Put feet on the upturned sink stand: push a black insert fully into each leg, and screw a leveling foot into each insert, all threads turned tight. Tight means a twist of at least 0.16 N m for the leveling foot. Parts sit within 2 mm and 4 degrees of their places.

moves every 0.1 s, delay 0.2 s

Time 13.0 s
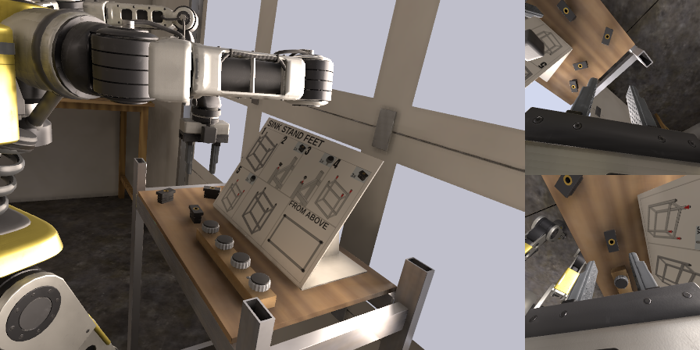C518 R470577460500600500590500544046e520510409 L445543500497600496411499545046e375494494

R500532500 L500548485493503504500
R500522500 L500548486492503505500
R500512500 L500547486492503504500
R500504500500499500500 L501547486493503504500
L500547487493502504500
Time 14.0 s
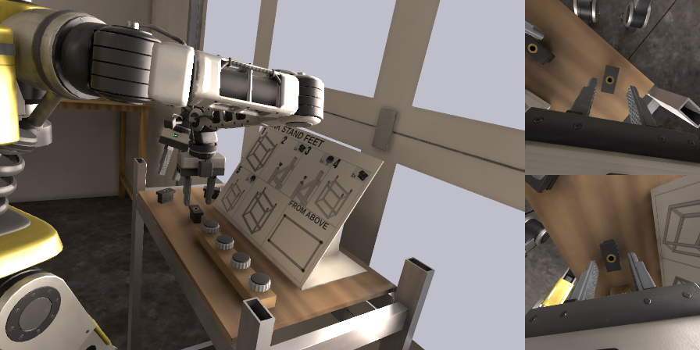C518 R470596460500600500590500544046e518519411 L445593485480593470416500554046e387526489

hold
hold
R499505500 L500504500
R498510500 L499509499
R499512500 L499512499499499500500
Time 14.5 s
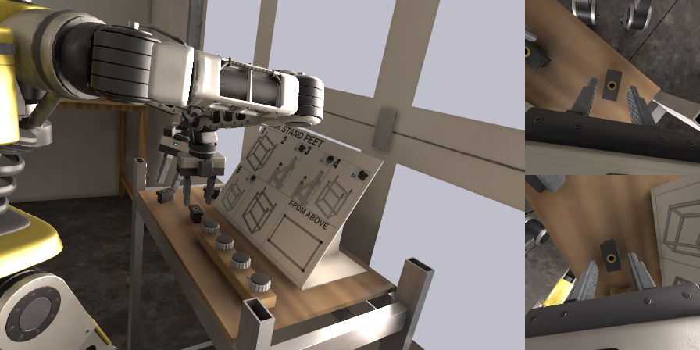C518 R470596460500600500590500544046e518519411 L445596484479593469416500555046e387526489

R500510500 L500511500
R500507500 L500507499500500500500
hold
hold
R500500500500500500460 L500499501500500500460
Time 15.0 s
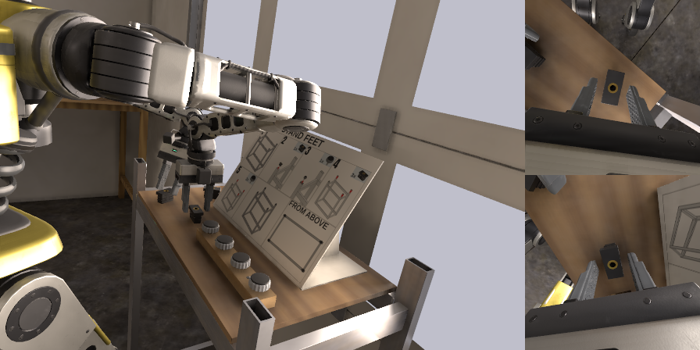C518 R470601460500600500590500544046e517521412 L445601483480593469416500554046e388529488

R500500500500500500460 L500500501500500500460
R500500500500500500460 L500500500500500500460
R500500500500500500490 L500501500500500500490
R500500500500500500490 L500501500500500500490
R500500500500500500490 L500501500500500500490
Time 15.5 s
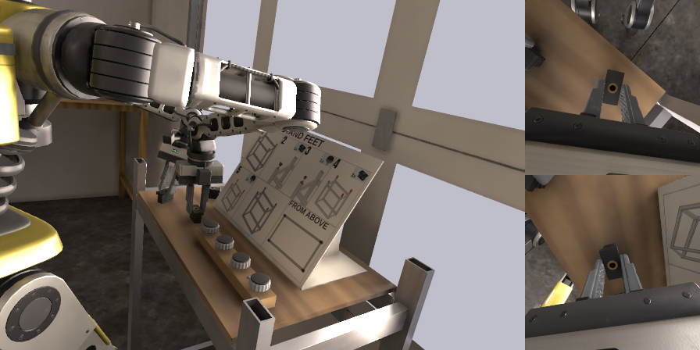C518 R470602460500600500590500544025e517521412 L444601483480593469416500555025e388529488

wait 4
R501488499500501500500 L497493500500498500500
R502474497500503500500 L493485500501495500500
R506462490500508500500 L480481501503487500500e469483518
R512458482500515500500 L465483502504477501500
R518460473500522500500 L455484503503470501500
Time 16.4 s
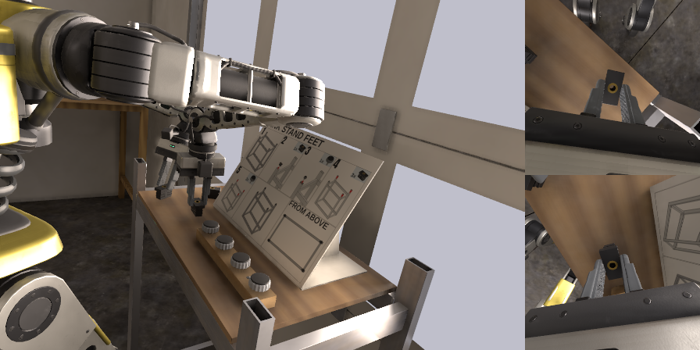C518 R470594459500600500591500541025e518519411 L442597483482593469413499550024e385527490

R522465467499527500500 L453484504502468501500
R526470464499530500500 L454482508501467501500
R529474463499533500500 L457479513500467499500
R531477462499534500500 L466472520498467498500
R533479462499534500500 L475469525497468497500
